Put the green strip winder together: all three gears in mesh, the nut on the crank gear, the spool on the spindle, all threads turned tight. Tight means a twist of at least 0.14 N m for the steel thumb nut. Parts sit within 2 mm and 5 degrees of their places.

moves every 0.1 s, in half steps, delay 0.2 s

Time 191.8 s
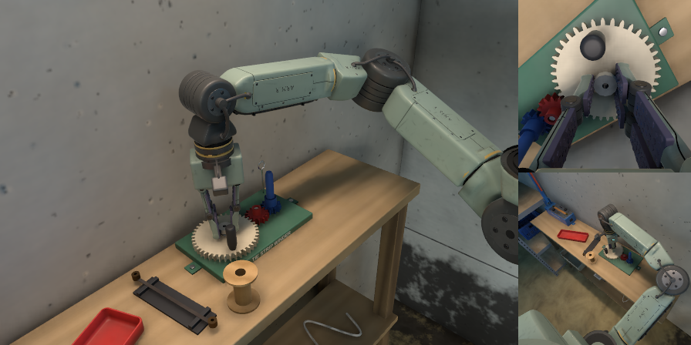C532 R478625409500600500400500505022e555578454

R500500500500606500500
R498500500500606500500e502496500
R500500500502606500500e500502500
R500500502502606500500
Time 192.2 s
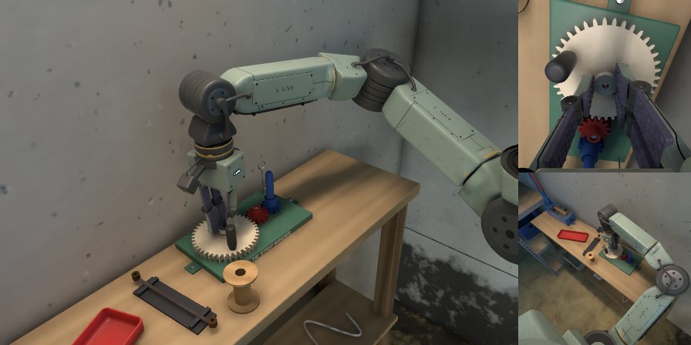C532 R478625409500600500430500572022e555578454

R500500502500606500500e498506502
R500500502500606500500e500504502
R500500502502600500500e498502500
R500500502502566500500
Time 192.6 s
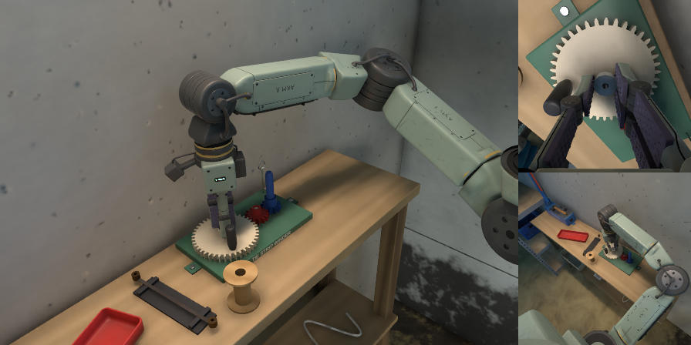C532 R478625409500600500507500600022e555579455

R500500502500520500510
R500500502500462500505
R500500502502418500500
R500500498500398500500
